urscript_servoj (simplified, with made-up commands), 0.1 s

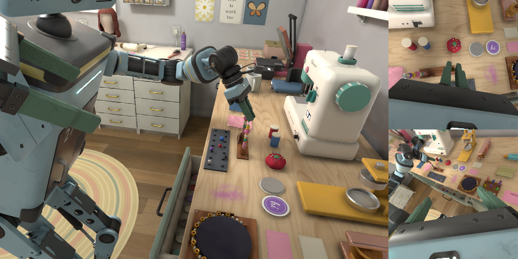R joints 36 81 59 136 -55 94 35, 268 -319 410, 62 48 -62, 49 -86 -17, 110. L joints 91 30 -55 98 -125 86 26, 618 126 164, 50 -24 -83, -47 -88 -3, 11. Torso joints 440. Base. Camera 406 -601 529, 3 86 -50, 100 -1 4
right: servoj([0.6265, 1.4147, 1.0317, 2.3731, -0.9524, 1.6344, 0.6040])
right: rq_move(0)
left: servoj([1.5898, 0.5276, -0.9573, 1.7022, -2.1741, 1.4959, 0.4561])
left: rq_move(231)
set_torso([0.440])
set_base([0.000, 0.000, 0.0000])

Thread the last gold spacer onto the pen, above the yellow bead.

left: servoj([1.5750, 0.5304, -0.9631, 1.7044, -2.1848, 1.4814, 0.4569])
left: rq_move(237)
